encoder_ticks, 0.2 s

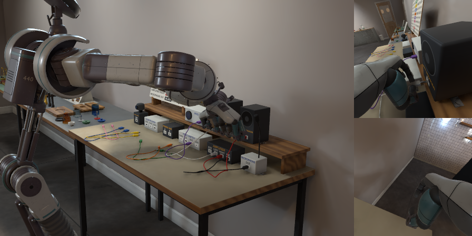R joints 127 77 -125 122 -129 94 -36, 579 -513 1037, 25 0 -97, -1 -100 0, 20, tips 24 30 133, 25 86 135, 9 54 93. L joints 94 -4 -101 52 -128 103 -19, 846 -71 917, 36 7 -93, 9 -100 -3, 1, tips 26 -41 133, 29 -69 136, 9 -56 78. Torso joints 525. Base. Camera -589 -1731 1571, 57 78 -26, 81 -59 0
3488,2920,626,3439,580,3119,1636,20,24,30,133,25,86,135,9,54,93,3119,1997,900,2637,597,3219,1831,1,26,-41,133,29,-69,136,9,-56,78,525,0,0,2048

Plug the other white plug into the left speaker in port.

3488,2920,626,3439,580,3119,1636,20,24,30,133,25,86,135,9,54,92,3119,1995,900,2632,597,3217,1828,0,28,-54,127,30,-56,128,9,-56,78,525,0,0,2048
